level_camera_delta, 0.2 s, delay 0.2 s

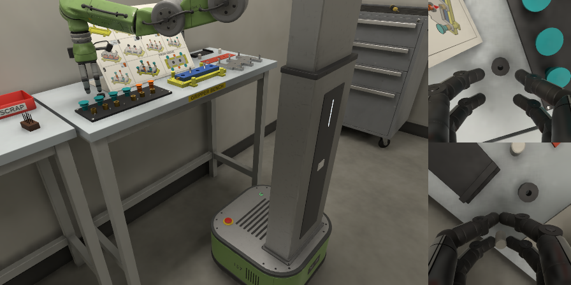R -179 351 1503, -1 100 0, 7 0 -100, 0, tips 18 -7 144, 18 7 143, -18 15 146, -18 -12 146. L -425 351 990, 0 100 0, 37 0 -93, 37, tips 18 26 147, 18 -27 147, -18 -26 147, -18 27 147. Base. Camera 1258, -1 51 86, 100 2 0

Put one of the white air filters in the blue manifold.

R529460486500500500500t500503499i500496498m500488495r500512495 L500500500500500500499i500500500m500500500r500500500 B500500500
